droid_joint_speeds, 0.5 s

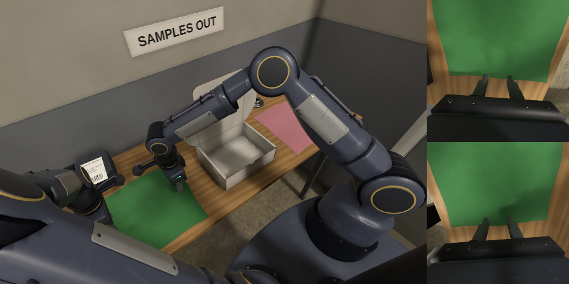R joints -31 66 14 73 -34 60 -30, 466 134 52, 1 0 -100, 100 1 1, 40. L joints 20 34 1 96 -27 46 -90, 465 358 52, 0 0 -100, -100 -1 0, 41. Torso joints 518. Base. Camera 69 224 650, 58 -37 -73, -58 -81 -5

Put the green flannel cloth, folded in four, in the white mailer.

[0.03, 0.10, -0.04, 0.04, -0.03, -0.15, 0.02, 0.63, -0.03, 0.14, -0.05, 0.05, -0.08, -0.19, 0.11, 0.63, 0.000, 0.000, 0.000, 0.000]
